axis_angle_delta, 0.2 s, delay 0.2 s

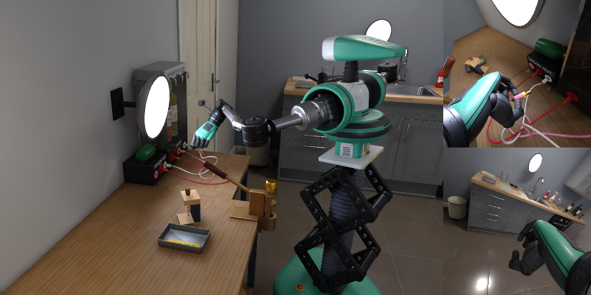R 390 -568 200, 24 -26 -94, 1 -96 27, 12, tips 17 28 106, 17 66 107, 7 43 74, -10 40 66, -21 39 59. L 527 410 128, 33 5 -94, 17 -98 1, 2, tips 18 -35 106, 19 -57 108, 6 -46 61, -10 -44 54, -22 -43 49. Base. Camera -487 1498 720, 58 -73 -37, -78 -63 2

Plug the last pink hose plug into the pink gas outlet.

right position: -0.1 0.0 0.0; gripper: 1.2; thumb: 0.0 0.0 0.0; index: 0.0 0.0 0.0; middle: 0.0 0.0 -0.1; ring: 0.0 0.0 0.0; little: 0.0 0.0 0.0
left position: -4.1 7.1 -2.4; rotation: -0.76 -0.34 -0.56 2.3; gripper: 0.1; thumb: 0.1 -1.2 -0.6; index: 0.3 1.3 -0.8; middle: 0.0 0.1 0.1; ring: 0.0 0.0 0.0; little: 0.0 0.1 0.1
base: 0.0 0.0 0.0
